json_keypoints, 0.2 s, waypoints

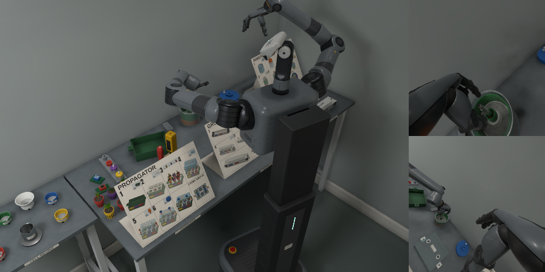R 552 -209 570, 0 0 -100, 87 50 0, 96, tips 17 -13 122, 29 106 123, 6 107 125, -18 107 121. L 714 109 143, 3 -7 -100, -100 -9 -2, 26, tips 16 -17 124, 26 -75 125, 6 -44 75, -13 -40 67. Base. Camera -930 844 1366, 69 -35 -64, -46 -89 -1
{"right": {"points": [551.1, -209.3, 689.9, 501.4, -238.4, 569.7, 601.9, -180.5, 570.1], "thumb": [16.8, -12.7, 121.9], "index": [29.1, 106.0, 123.5], "middle": [5.6, 107.0, 124.6], "ring": [-18.0, 106.8, 121.1]}, "left": {"points": [710.4, 117.5, 263.2, 690.6, 107.5, 143.0, 736.5, 111.5, 144.0], "thumb": [16.4, -17.0, 123.7], "index": [26.1, -75.1, 125.5], "middle": [5.6, -44.0, 74.7], "ring": [-13.1, -40.1, 66.8]}, "base": [0.0, 0.0, 0.000]}

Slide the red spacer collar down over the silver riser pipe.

{"right": {"points": [550.9, -209.5, 689.9, 501.4, -238.0, 569.5, 601.9, -180.1, 570.3]}, "left": {"points": [711.9, 117.8, 287.7, 690.2, 108.0, 167.8, 736.2, 111.9, 168.1], "thumb": [16.3, -17.2, 123.8], "index": [25.8, -74.8, 125.4], "middle": [5.6, -44.1, 74.5], "ring": [-13.3, -40.4, 66.4]}, "base": [0.0, 0.0, -0.001]}
